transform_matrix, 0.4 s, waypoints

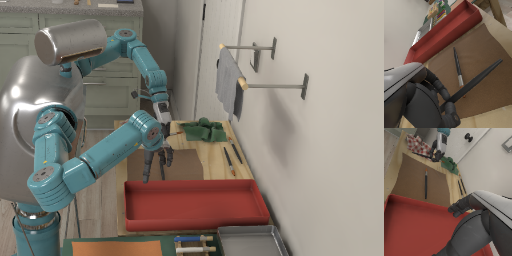R 401 -326 173, 0 0 -100, 57 82 -1, 96, tips 15 -12 123, 21 106 124, 4 106 125. L 457 85 52, 0 -1 -100, -32 95 -1, 0, tips 18 -35 106, 19 -56 107, 6 -44 64. Base. Camera 262 -1662 1019, 15 87 -46, 99 -14 8
right matrix: -0.825 0.565 -0.004 0.401 0.565 0.825 -0.004 -0.326 0.001 -0.006 -1.000 0.173; gripper: 0.096; thumb: 0.015 -0.012 0.123; index: 0.021 0.106 0.124; middle: 0.004 0.106 0.125
left matrix: -0.947 -0.322 0.004 0.457 -0.322 0.947 -0.007 0.085 -0.002 -0.008 -1.000 0.052; gripper: 0.000; thumb: 0.018 -0.035 0.106; index: 0.019 -0.056 0.107; middle: 0.006 -0.044 0.064
base: 0.000 0.000 0.000

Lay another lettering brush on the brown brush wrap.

right matrix: -0.825 0.565 -0.004 0.402 0.565 0.825 -0.004 -0.326 0.001 -0.006 -1.000 0.173
left matrix: -0.862 -0.506 -0.003 0.452 -0.506 0.862 -0.008 0.065 0.007 -0.006 -1.000 0.056; thumb: 0.018 -0.037 0.105; index: 0.020 -0.052 0.106; middle: 0.006 -0.045 0.064
